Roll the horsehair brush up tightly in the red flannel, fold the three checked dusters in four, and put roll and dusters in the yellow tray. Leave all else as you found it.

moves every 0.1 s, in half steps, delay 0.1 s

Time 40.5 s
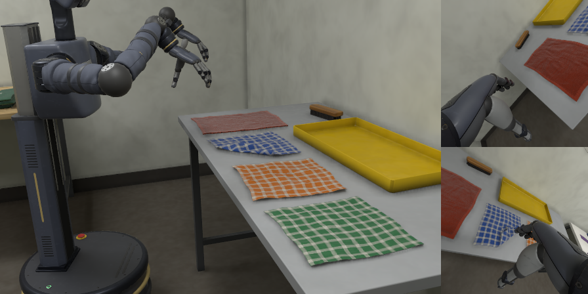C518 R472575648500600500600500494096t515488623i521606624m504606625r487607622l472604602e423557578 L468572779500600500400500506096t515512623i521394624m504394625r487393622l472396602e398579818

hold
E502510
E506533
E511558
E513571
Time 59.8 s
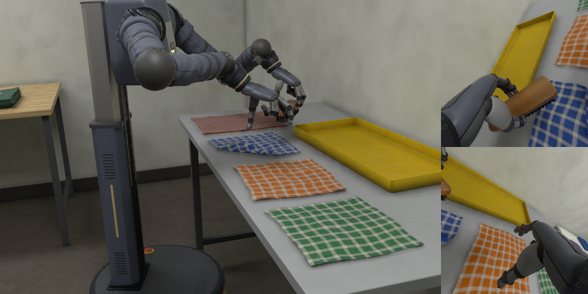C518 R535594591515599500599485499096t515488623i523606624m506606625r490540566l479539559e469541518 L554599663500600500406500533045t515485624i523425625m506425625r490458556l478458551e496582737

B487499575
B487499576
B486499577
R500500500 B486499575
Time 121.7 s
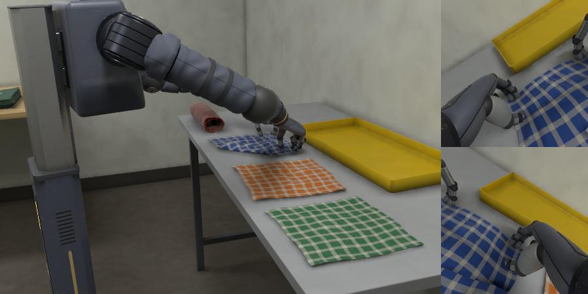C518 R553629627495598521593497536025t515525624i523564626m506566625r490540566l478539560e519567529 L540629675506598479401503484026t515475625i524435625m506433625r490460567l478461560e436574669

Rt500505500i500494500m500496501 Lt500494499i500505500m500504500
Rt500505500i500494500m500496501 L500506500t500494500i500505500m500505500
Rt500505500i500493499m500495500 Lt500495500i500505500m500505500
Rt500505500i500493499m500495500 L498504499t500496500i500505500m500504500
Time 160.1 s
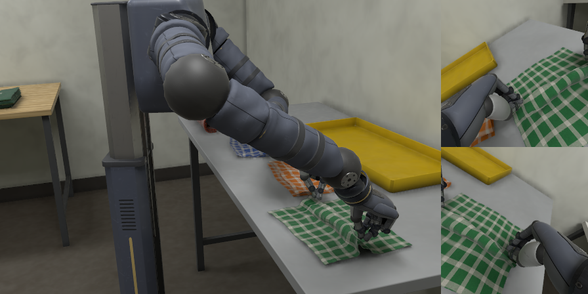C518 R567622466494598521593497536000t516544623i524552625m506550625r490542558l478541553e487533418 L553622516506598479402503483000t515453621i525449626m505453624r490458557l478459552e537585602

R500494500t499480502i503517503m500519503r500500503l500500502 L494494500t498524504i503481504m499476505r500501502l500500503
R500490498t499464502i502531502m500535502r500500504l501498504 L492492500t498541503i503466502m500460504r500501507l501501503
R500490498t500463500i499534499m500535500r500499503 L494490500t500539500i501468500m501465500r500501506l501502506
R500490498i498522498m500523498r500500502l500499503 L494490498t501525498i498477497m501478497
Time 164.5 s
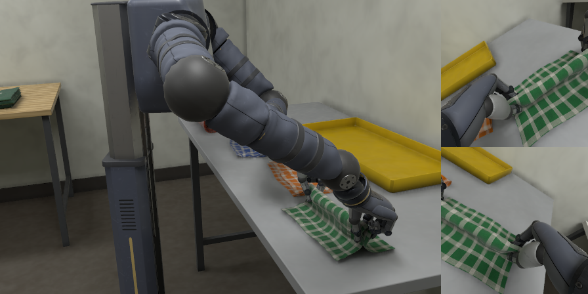C518 R567621465495598521593497536000t515537626i525549625m507550627r490540566l478539559e486533418 L551621516506598479402503483000t515462626i525450625m507448627r490459566l478461560e537585601

Rt506542477i492480490m497480487r500500497l501500497 Lt504465483i494515493m498516490r500500497l501500497
Rt506544474i491479489m498479486 Lt507456474i493521489m497521486
Rt506543475i491480489r500500497l501501498 Li493520490r500500497l501500497
Rr500500497l501501498 Li492518491r500500497l501500497
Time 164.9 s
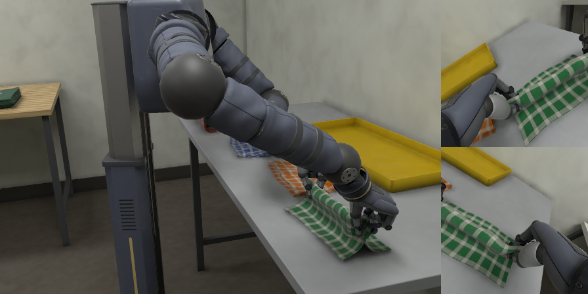C518 R567620466494598521593497536000t515539625i525548625m506549625r490540563l479539556e486533418 L551620515506598479402503483000t514460625i525451625m507449626r490459563l479461557e537585600

Rl500500498 Li493519490
Rr500500497l500500498 Li493520490r500500497l500500498
R500498500l500500498 Ll500500498
R496488500498500504500r500501497l500501498 L496490500498500506500r500499497l500499498e506494502
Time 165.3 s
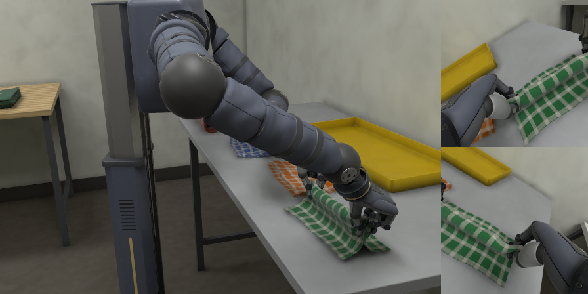C518 R567620466494598521593498536000t515539625i525548625m506549625r490540559l479540553e486533418 L551620515506598479402502483000t514459625i524451625m507449626r491460559l479461553e537585600

R490472497495500510500l500501498 L492474500499500512500t507457475l500499498e510492499
R484456495493500518500r500501498 L488456499497500518500r499499498e520480495
R478444493491500524500r500501499l500501499 L484444497495500524500r499499499l500499499e532464492
R478442493491500524500r500501499 L482440497495502526500r499499499e538454492
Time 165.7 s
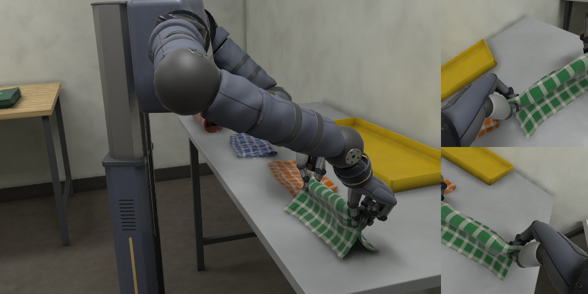C518 R563612465482597517593511536000t515540625i525548625m506549625r490541557l478541551e483530417 L548612515493597476402489483000t514459625i525451625m507449626r490459557l479460552e541580599

R480444493491500524500r500501499 L482444497495502526500r500499499l500499499e540452494
R482452493491500522500r499501499 L484452497497500522500r500499499l500499499e534456494
R486460495493498518500r499501499 L488462497497500518500r500499499e526462497
R490490497495498512500 L490492499499500512500t507457475e520470503
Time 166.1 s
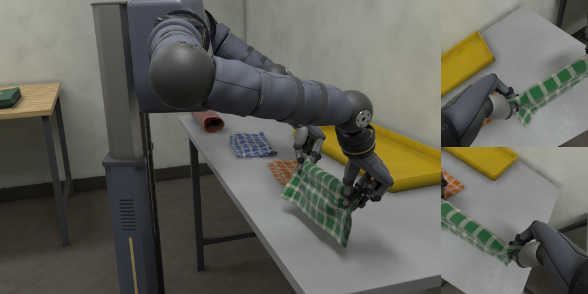C518 R558601463467594511590527535000t515540625i525549625m506549625r490542556l478542551e482528417 L544601514477594474405473484000t514459625i525451625m507448626r490457556l478458551e548571598

R494526498 L494528500e512482509
R508550502 L510552503500500502500e505498518
R526560507500500502500e546510508 L528560509500500502500e499508528
R543560512 L543560514500500502500e498512532
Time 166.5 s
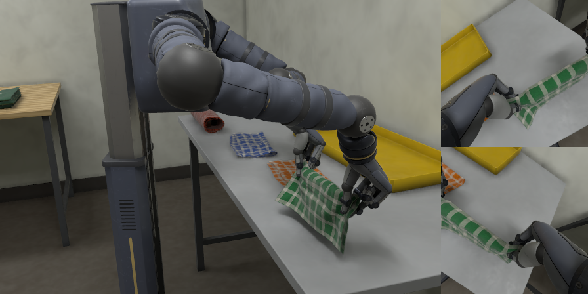C518 R560610464465593510589530535000t515540625i525549625m506549625r489543556l478542551e488530418 L546610514475593474406470483000t514459625i525451625m507448626r490457556l478458551e550569601

R553552513498500502500 L551558517498500502500e498510532
R553550515498500504500 L555554517498500504500
R557544515498500502500 L557548519
R557538515498500504500 L559540519500500504500
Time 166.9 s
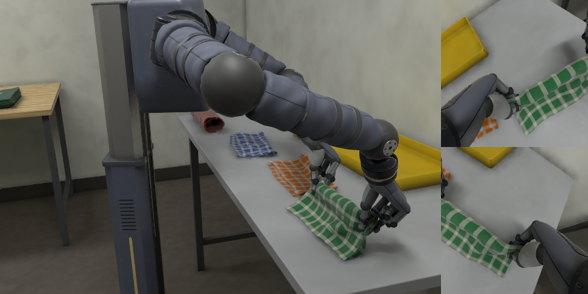C518 R571621467462592509588533535000t515540625i525549625m506549625r489543556l478542551e504535422 L557621517472592473407467484000t514459625i525451625m507448626r490457556l478458551e549571607

R557528515496500504500 L561532519498500506500
R551520513496500504500 L553524517498500504500
R541512512498500504500e545506526 L543518516500500504500
R524506507 L527510511
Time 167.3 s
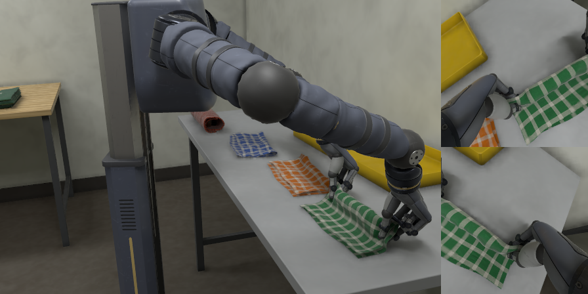C518 R583626470458591507586537534000t515540625i525549625m506549625r489543556l478542551e516538429 L569626521468590472409462484000t514459625i525451625m507448626r490457556l478458551e550571610

L510504503
R500500498
L500502502
hold
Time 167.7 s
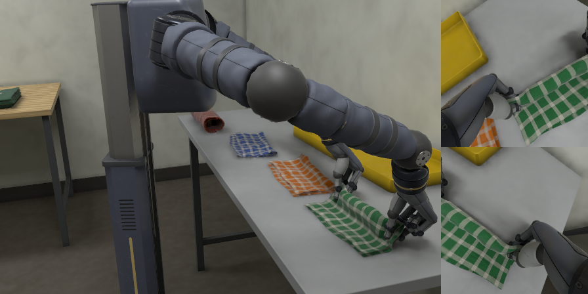C518 R584626470459591507587537534000t515540625i525549625m506549625r489543556l478542551e517538430 L569626521468591472409462484000t514459625i525451625m507448626r490457556l478458551e550571610

hold
R504498502t504533482i494486493m499488491r500500501l500500501 L506502504t505466483i495513494m498514491r500500501l500500501
R510496503t501503497i500509501m501511499r500500503l501499504 L512502505t502496496i500490501m500492498r500501504l500501503
R516494503t500474500i501532502m501528501r501498508l501498507 L518496507t501528501i500469501m500472500r500502508l500501505
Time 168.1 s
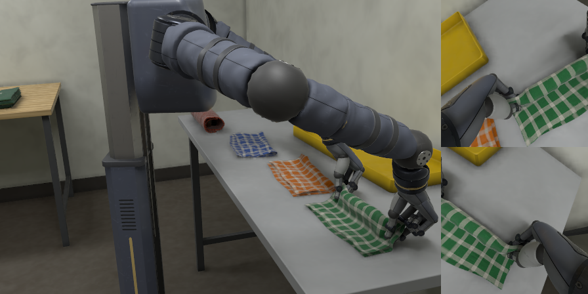C518 R585626471459591507587537534000t516541623i526554626m506554624r490542558l478541553e518538430 L571626521468591473409463484000t515458624i524445626m507444625r490458558l478459553e550570611

R518488505t499465500i498535500m500531501r500499505l501498507 L520490507t501536501i500466500m499468500r500501505l501502507
R514474505t499466501i498524499m500525501r500499503 L514476505t500535500i499474498m499472500e510482505
R506458504t499484499i497513498m500515499r500500502 L506462502t500516498i499488498m499487499r500500502l501501503e512478505
R492450502500494498500t500496500i499505499m500507499 L502454496500506498500m500496499e512478501
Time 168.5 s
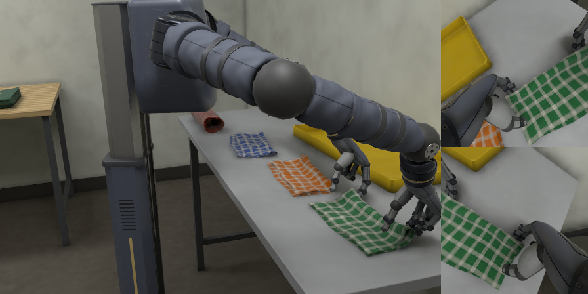C518 R588621471459591507587537534062t515507624i524584626m506584626r490541563l479539559e519537431 L574621522468591473409463484064t516493624i524415625m506413625r490459563l479461558e552567612

R482452503502486494500r500500502 L502452492500514494500t499500500r500500502l500500501e512476499
R478468505503472488500r500500502 L501466490499528490500r500500502e512478501
R480484505505458482500 L501484490501542486500e510482507
R480494505507450478500r500499501 L502496492501550482500e509484510
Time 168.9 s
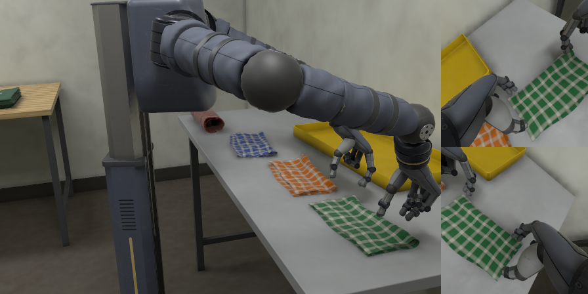C518 R584613472466594501581528552065t515507625i524587625m506587625r490541566l479539559e514534427 L574614520470593479405469503065t515493624i524413625m506413625r490459565l478461559e554563612

R480498505507450476500 L504498492501552482500r500501501
R476502505507450478500 L501500490501550482500
R474502505505450478500 L499500490501550482500
R474504505505448478500 L499502490501552482500
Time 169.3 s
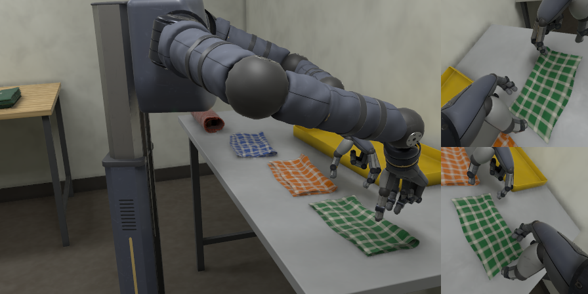C518 R580614473484599496559513580065t515507625i524587625m506587625r490540566l479539559e508536424 L575614519477597491410482540065t515493624i523413625m506413625r490460566l478461559e556559614

R474504505507448478500 L501504490501552482500
R474504503507450478500 L501504490501550482500e508480504
R476504503507450476500 L501502488501550482500
R476504505507448476500 L501502488501550482500
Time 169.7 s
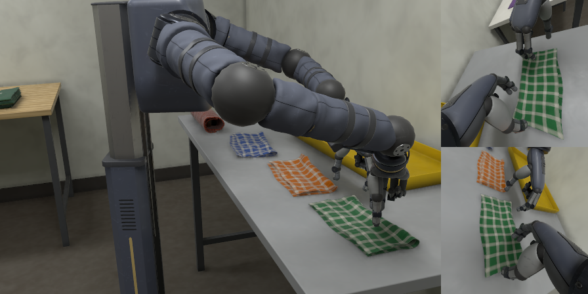C518 R575614474503600498525501597065t515507625i524587625m506587625r490540566l479539559e503538423 L575615516489599499430493571065t515493624i523413625m506413625r490460566l478461559e557556615

R476506505507448478500 L501504488501550482500
R478506505505450478500 L501504490501550482500
R480504507505450478500e498504500 L501504488499550484500
R477506519505458482500 L505506476499540488500
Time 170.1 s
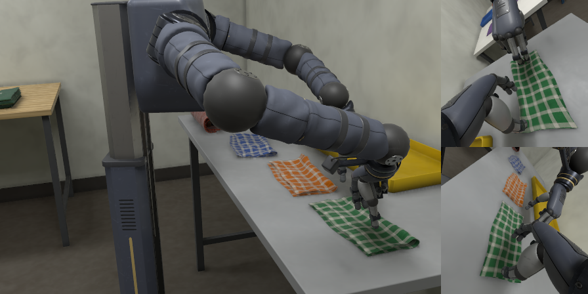C518 R571615476519598507486496599065t515507625i524587625m506587625r490540566l479539559e501540422 L576616514502600501462500592065t515493624i523413625m506413625r490460566l478461559e558553614

R472508533503472488500 L510508457499526490500
R470510548502484494500 L515510443500512494500
R477510557 L515510441
R483510555 L513506447500500500500
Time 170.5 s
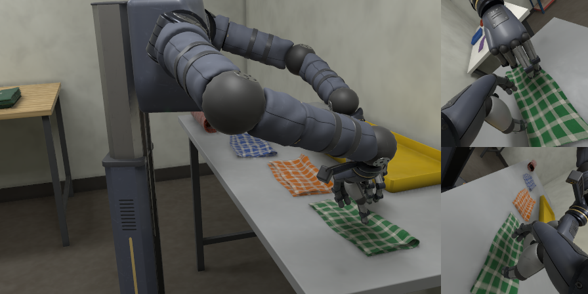C518 R565617485524596512472495596065t515507625i524587625m506587625r490540566l479539559e501541422 L579618503507600501473501596065t515493624i523413625m506413625r490460566l478461559e558553603

R488506545 L512506459e488516457
R491502528e508498502 L507504478e489518475
Le496510492
L500498498
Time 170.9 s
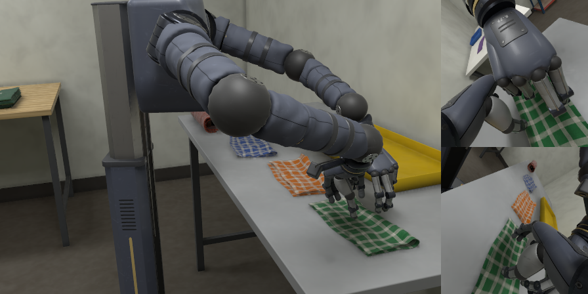C518 R563618492524596512472495596065t515507625i524587625m506587625r490540566l479539559e503541423 L581618497507600501473501596065t515493624i523413625m506413625r490460566l478461559e556555597

R500500500
Rt500501500i500498500m500498500 L500500500t500499500i500503500m500502500
R502514500t500504500i500495500m500495500 L502512500500502500500t500495500i500506500m500505500e494514498
R502530498500502500500i500494500 L504530498e484534493
R502540498t500504500i500495500m500495500 L504540498500502500500t500496500i500505500m500505500e481536489
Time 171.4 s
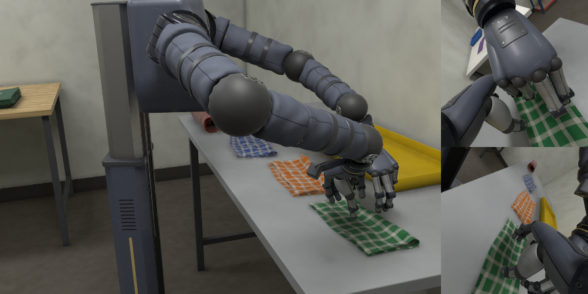C518 R564622492524596512473495596058t515510625i524582625m506583625r490540566l479539559e503543424 L581621496507600501474501597057t515490624i523418625m506417625r490460566l478461559e554559596

R504540498500502498500t500504500i500495500m500495500 L502542498t500496500i500505500m500505500
R502536498i500495500m500495500 L500536498t500496500i500505500m500505500
R500526500t500504500i500495500m500495500 L500526498t500496500i500505500m500504500
R500514500t500504500i500495500m500495500 L500514500t500496500i500504500m500504500
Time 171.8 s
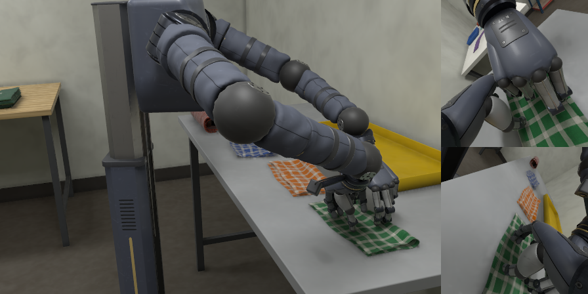C518 R564629491525596511474495596050t515513625i524577625m506578625r490540566l479539559e504546425 L582629496507600501475501597048t515486624i523423625m506422625r490460566l478461559e552563594

R500506500t500504500i500495500m500495500 Lt500496500i500504500m500504500
Rt500504500i500495500m500495500 L500504502t500496500i500504500m500504500
Rt501505500i500495500m500495500 Lt500495500i500504500m500504500
R500506500t501505500i500495500m500495500 Li500504500m500504500
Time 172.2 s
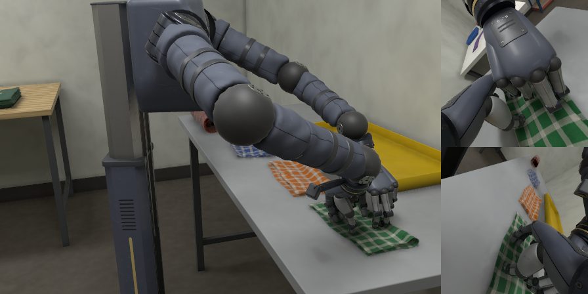C518 R564629491525596511474495596041t514516625i524572625m506571625r490540566l479539559e504546425 L581630496507600501475501597039t515482625i523428625m506427625r490460566l478461559e551564594

Rt501506500i500495500m500495500 Lt500495500i500504500m500504500
Rt501506500i500495500m500495500 Lt501495500i500504500m500504500
Rt501506500i500495500m500495500 Lt501495500i500504500m500504500
Rt501506500i500495500m500495500 Lt501494499i500504500m500504500
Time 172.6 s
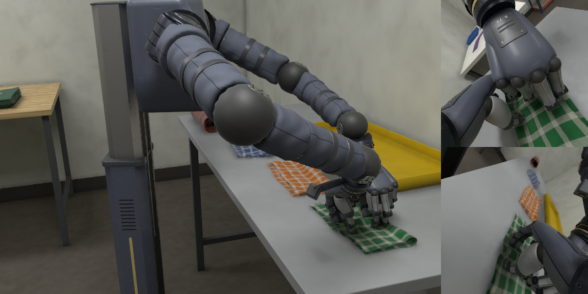C518 R564629492525596512474495596032t514521625i523569625m506566625r490540566l479539559e504546425 L581629496507600501475501597032t515478625i523432625m506431625r490460566l478461559e551564594

Rt501506500i500495500m500495500 Li500504500m500504500
Rt501506500i500494500m500495500 Lt500495500i500505500m500504500
Rt500506500i500494500m500495500 Li500505500m500504500
Rt500506500i500494500m500495500 Lt500497500i500505500m500504500
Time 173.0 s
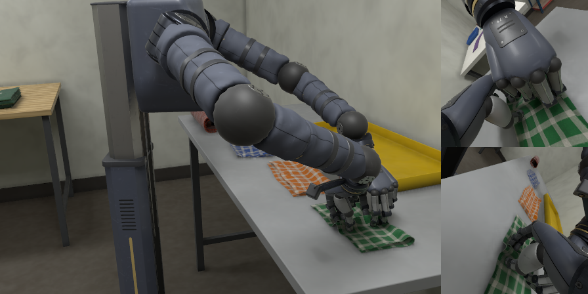C518 R564629492525596512474495596020t515527625i523564626m506559625r490540566l479539559e504546425 L581629496507600500475501597022t515473624i524436625m506436625r490460566l478461559e551564594

Rt500506500i501493500m500495500 Lt500495500i500505500m500504500
Rt500506500i501499500m500495500 Lt500495500i500506500m500504500
R502508496t500506499i500500499m500495500 Lt500495500i500506500m500504500
Rt500507500m500495500 Lt500495500i500506500m500504501
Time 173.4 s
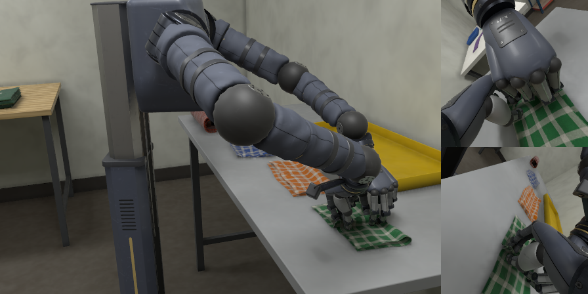C518 R564629492525596512474495596007t515534625i524560626m506553626r490540566l479539559e505546425 L581629496507600500475502597012t515469625i524442626m506442625r490460566l478461559e551564594

Rt500506500m500494500 Lt500494499i500507499m500505500
Rt500506499m500494499 L500506502t500493500i500508499m500505500
Rt501506498m500496498 Lt500493500i499508499m500506500
R500494498t502523491i499491497m498488493r500501498l500500499 L500492502i499502499m500506499
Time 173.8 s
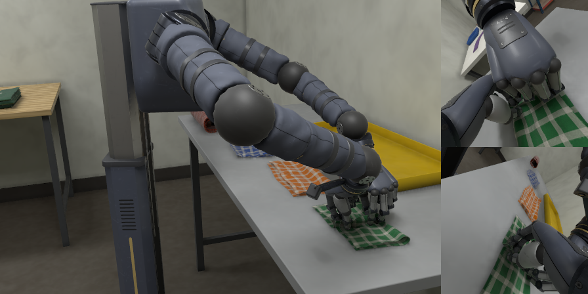C518 R564629492525596512474495596006t514536626i523560625m507552627r490540566l479539559e505546425 L581629496507600500475502597004t514465625i525447626m506446626r490460566l478461559e551564594

R500478498t505537482i498484494m497482488r500500497l500500497 L502476502t501497499m500507499
R502464500t506543476i497481492m497477485r500500497 L502466500t502486495i498508497m500507496r500500499
R500462500i497484493r500500497 L500462500t504471488i496514494m499512493r500500497l501500498
R498474500r500500497l501501498 L498472502t506458478i494520490m498518488
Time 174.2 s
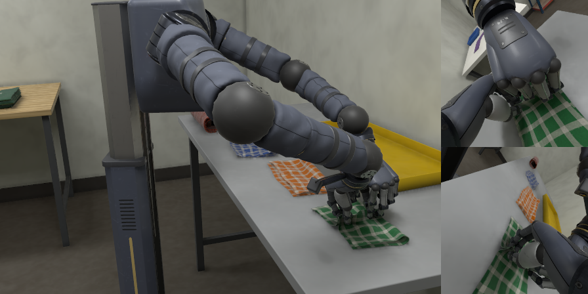C518 R565624491525596512474495596000t515539625i523556624m507552627r490540563l478540557e503544424 L582624496507600501474501597000t514463625i523451625m507450626r490460566l478461559e553561595

Rr500500497l501501498 Lt507457475i495521489m497519487r500500497l501500497
Rr500500497l501501498 Lr500500497
Rr500501497l500500498 Lt507458476r500500497l500500498
Rt506542476m497476485l500500498 Lr500500497l500500498
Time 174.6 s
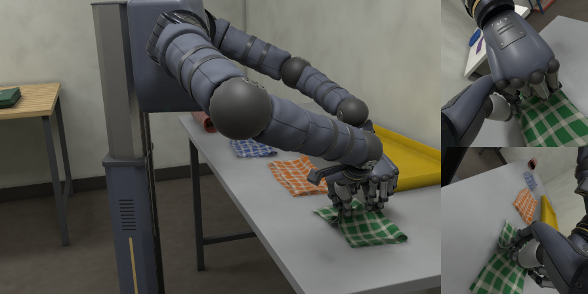C518 R565622491525596511474495596000t515539625i523556624m507552627r490540559l479541554e503543424 L581622496507600501474501597000t514461624i524452625m506450625r490460561l479461556e554560596

R498498500r500501498l500500498 Lr500500497l500500498
R498484500l500501498 L500484500l500499498
R498462500i497484493r499501498 L500462500r500499497l500499498
R498438500e487470489 L500438500500500498500l500499498e516466507
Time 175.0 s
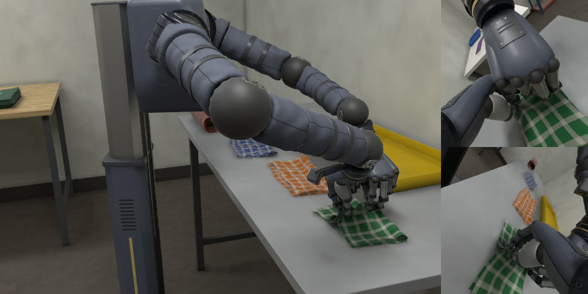C518 R564619491525596512473495596000t515540625i523556624m506553627r490541557l478541552e502542423 L581619496507600501474501597000t514460624i524452625m506450625r490460559l479460554e554559596

R498420500502500498500r500501499e483464487 L498420500l500499498e520456509
R498408502r500501499 L498406502500502498500r500499499e520452509
R498402504502500498500 L498400506500502498500l500499499e519450511
R505408524502500498500 L505410526502500496500r499498499e517452527
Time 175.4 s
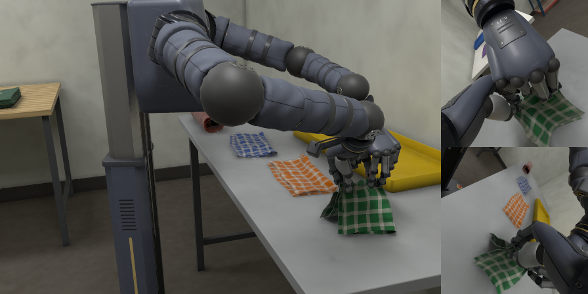C518 R564601491526596512473495596000t515540625i522556624m506552627r490542556l478542551e498534420 L581601496509600501475502597000t514460624i524452625m506450625r490459557l478459551e559548599

R513426551504500498500 L515426553502500496500e517460549
R520454577506498498500r500501500 L522454579502500496500e512476573
R527480593506498498500 L527480595504500496500e506486582
R529496601508500496500 L529498603504498498500r500499500e499494590
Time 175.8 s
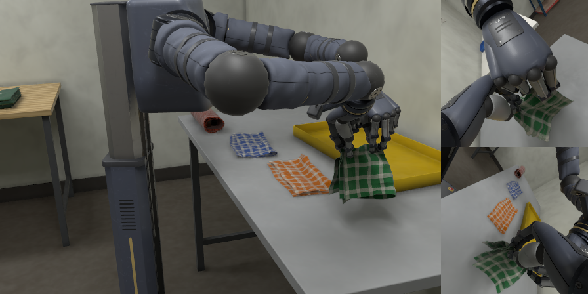C518 R567587504528595516472492596000t515540625i522556624m506553627r490543556l478542551e507534424 L584587509513599502475501597000t514460624i524452625m506450625r490458556l478458551e561542613

R527502599508500496500 L529502603504498498500
R525504599508500496500 L527504601504500496500
R525504599508500496500 L527504601504500496500
R527502601508500496500 L527504603504500496500
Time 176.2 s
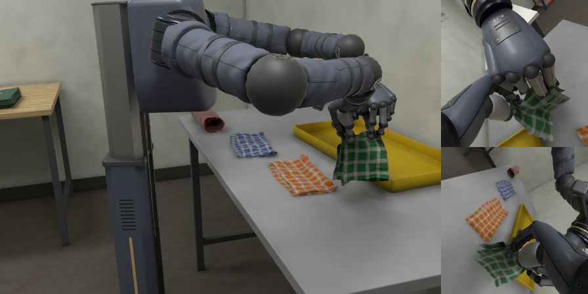C518 R574587526530593521472488595000t515540625i522556624m506553627r490543556l478542551e523537433 L591587531515599504474500597000t514460624i524452625m506450625r490457556l478458551e559542632

R527502601508500498500e567510559 L527504603
R527502599508498498500e565508565 L527504603504500496500
R527502599508498496500e560512567 L529504601
R525504599508500496500i498483492e556512571 L529502601504500496500
